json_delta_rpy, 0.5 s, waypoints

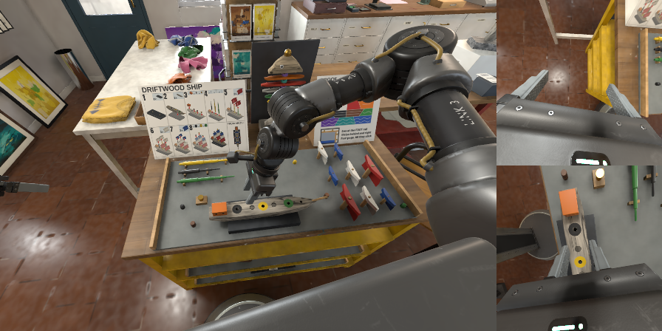R 427 -101 943, 3 31 -95, 100 -7 1, 38. L 569 497 1005, 47 -17 -87, -34 -94 0, 110. Base. Camera 125 -20 1447, 62 -16 -76, -26 -97 0

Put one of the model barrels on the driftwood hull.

{"right": {"position": {"x": -6.5, "y": -209.9, "z": -10.9}, "rotation": {"roll": -4.1, "pitch": 0.6, "yaw": 7.9}}, "left": {"position": {"x": -0.3, "y": 0.4, "z": -0.2}}}
